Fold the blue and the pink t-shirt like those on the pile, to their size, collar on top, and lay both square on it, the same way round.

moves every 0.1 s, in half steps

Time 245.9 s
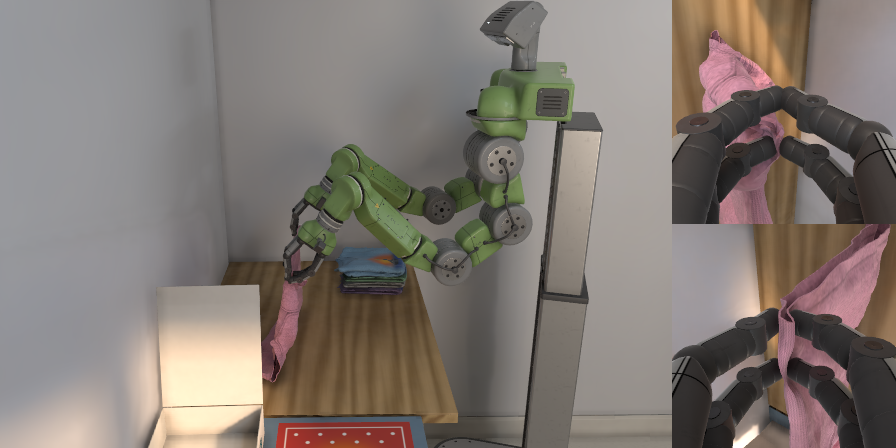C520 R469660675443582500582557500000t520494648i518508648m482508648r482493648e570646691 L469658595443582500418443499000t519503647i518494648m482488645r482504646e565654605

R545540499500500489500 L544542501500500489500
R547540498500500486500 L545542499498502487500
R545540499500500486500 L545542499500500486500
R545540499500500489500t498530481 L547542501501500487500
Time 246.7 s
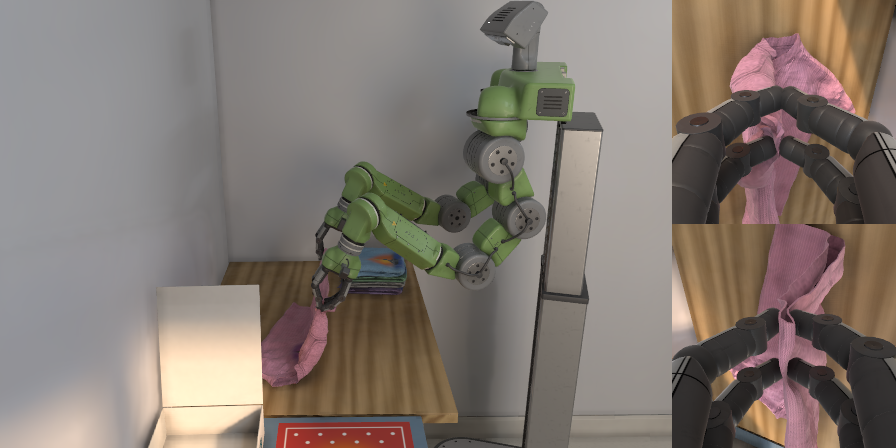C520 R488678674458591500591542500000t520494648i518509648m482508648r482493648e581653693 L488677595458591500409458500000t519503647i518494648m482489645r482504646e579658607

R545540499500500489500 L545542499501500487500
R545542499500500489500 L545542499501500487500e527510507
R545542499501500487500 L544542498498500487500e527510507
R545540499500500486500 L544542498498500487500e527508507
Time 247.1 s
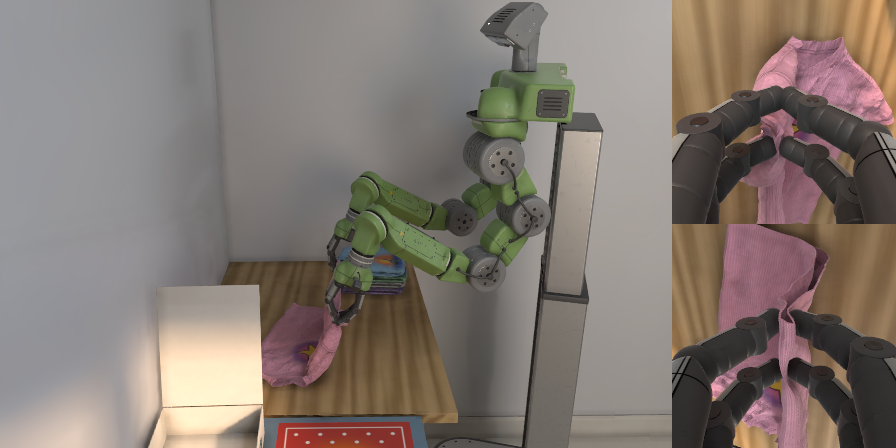C520 R497687674466594500594534500000t520494648i518509648m482508648r482493648e586656694 L497686594466594499406466500000t519503647i518494648m482489645r482504646e586660608

R544538498498498487500 L542540499500500489500e527504507
R544540498500498489500 L544540501500500489500e528506505
R542538499501500490500 L542538499500500489500
R542538499500500492500 L544538498501500490500
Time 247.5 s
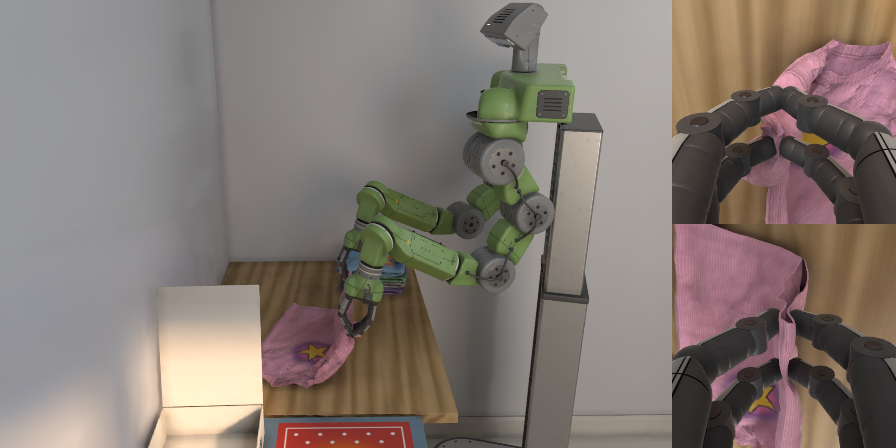C520 R506695674474596500596526500000t520494648i518509648m482508648r482493648e592659695 L506695594473596500404473500000t519503647i518494648m482489645r482504646e592661609

R542536499500500492500 L542538499500500492500
R541536498500500492500 L541538501498500493500
R540536499500500492500 L540538499498500493500
R540536499500500492500 L538536498501500493500
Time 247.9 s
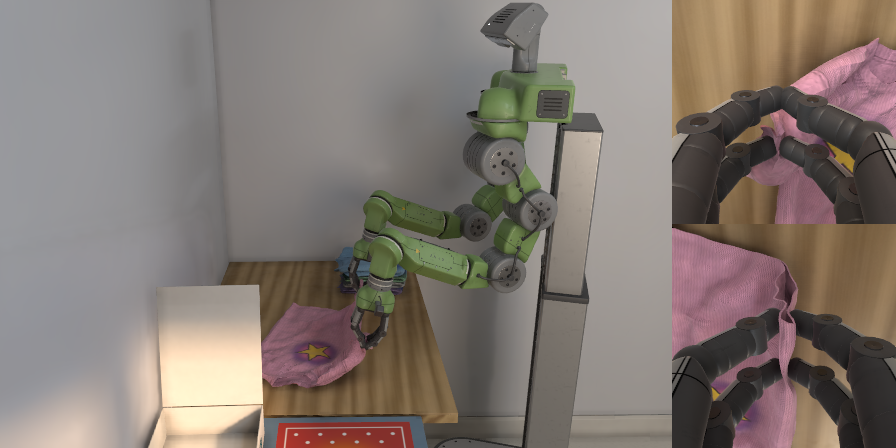C520 R514703673479598500598521500000t520494648i518509648m482508648r482494648e597661696 L514703594479598499402479500000t519503647i518494648m482489645r482504646e599662611

R538534501500500492500 L538536498501500493500
R537532499498500493500 L538534498501500493500
R537532499500500494500 L537532499498500493500
R535532498500500494500 L535530501498500493500
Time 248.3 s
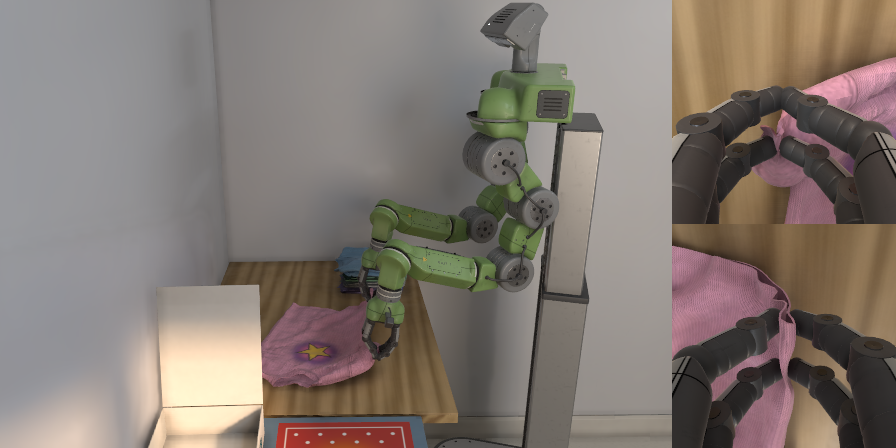C520 R522710673484599500599516500000t520494648i518509648m482508648r482494648e602663698 L521710594484599500401484500000t519503647i518494648m482489645r482504646e604663612

R535530498500500494500 L534530500500500494500
R534528500500500494500 L533530498500500494500
R501500501500500500500 L501498501500500500500
hold
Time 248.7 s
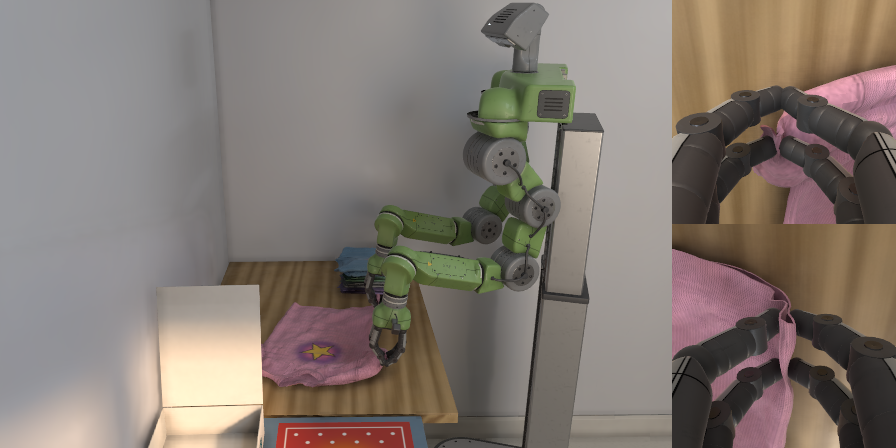C520 R524713673485599500599515500000t520494648i518509648m482508648r482494648e606664699 L524713593485599500401485500000t519503647i518494648m482489645r482504646e608663614

R490488499 L492490500
hold
hold
hold
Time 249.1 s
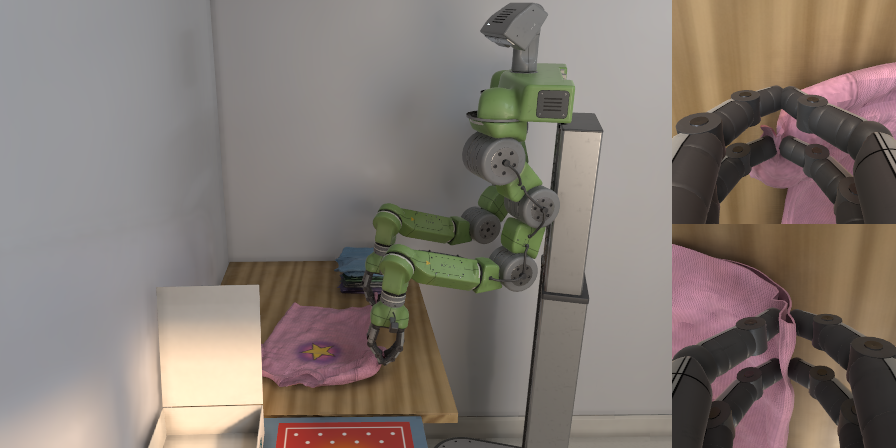C520 R524712673486599500599514500000t520494648i518509648m482508648r482494648e605664698 L524713593485599500401485500000t519503647i518494648m482489645r482504646e607662613

hold
hold
hold
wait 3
R500498503 L500498503
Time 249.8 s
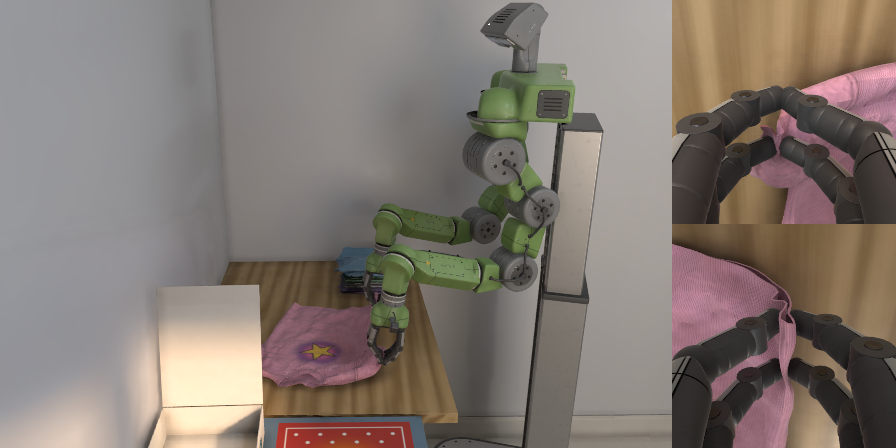C520 R524712673486599500599514500000t520494648i518509648m482508648r482494648e605664698 L524713593485599500401485500000t519503647i518494648m482489645r482504646e607662613

R497500509 L496498507 B498501501
R493500513 L490498513500502500500 B495503503
R492498517500502500500 L486498517 B492504504
R489496520 L483498520 B490505505
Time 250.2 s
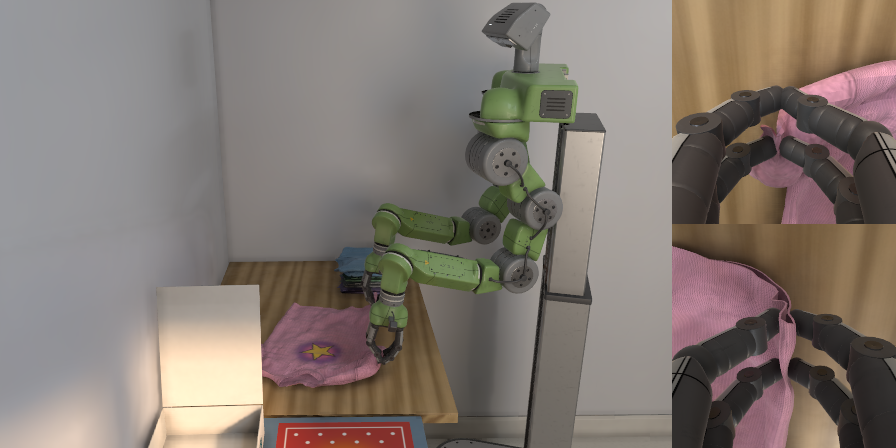C520 R524713673486599500599514500000t520494648i518509648m482508648r482494648e605664697 L523713594485599500401485500000t519503647i518494648m482489645r482504646e607663611

R488498524501502501500 L481500526500502500500 B488506506
R485498530500504500500 L478500529500504500500 B487507507
R482498533500504500500 L474498530 B487507508
R482498533 L474498533501504501500 B486507508
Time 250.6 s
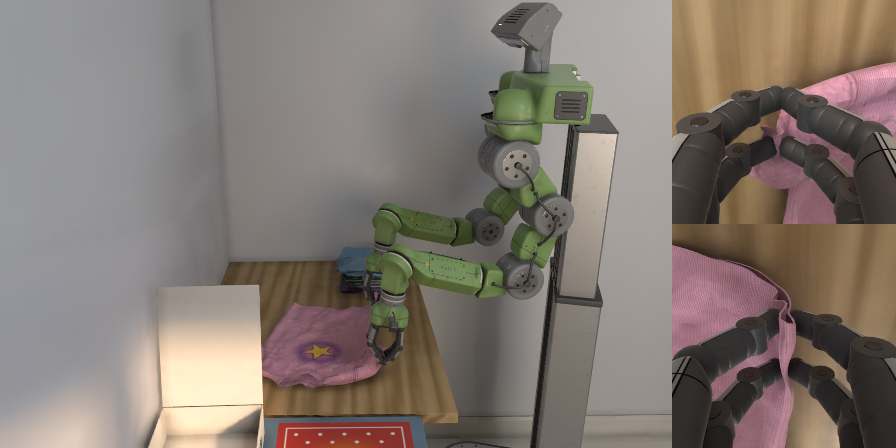C520 R524712673486599499599514500000t520494648i518509648m482508648r482494648e606664693 L524713593486599499401486499000t519503647i518494648m482489645r482504646e608663604

R482500533501502501500 L474498533 B486507508
R483500531501504501500 L476498530 B487507507
R488498527 L479498527500502500500 B489506507
R488498524500502500500 L481498526500504500500 B490505506
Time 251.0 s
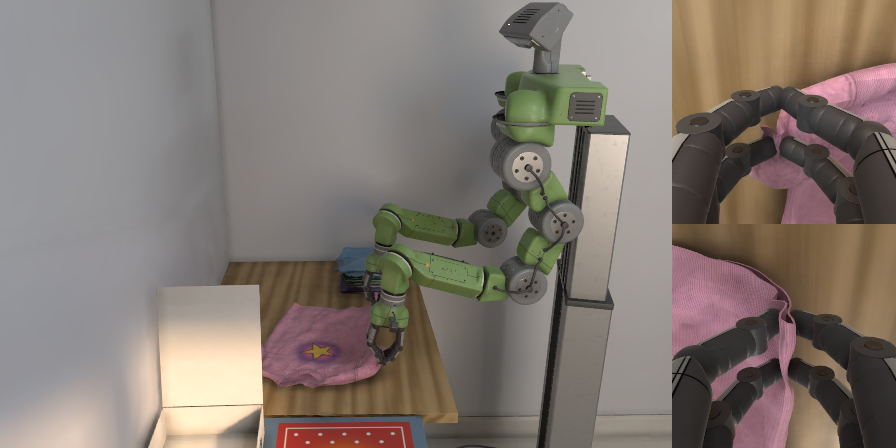C520 R524712673485599500599515500000t520494648i518509648m482508648r482494648e607663689 L524713593485599499401485499000t519503647i518494648m482489645r482504646e609664598

R489500520500502500500 L485500521 B491504504
R493500516 L490498516 B494504503
R497498509 L496498510 B497502502
hold
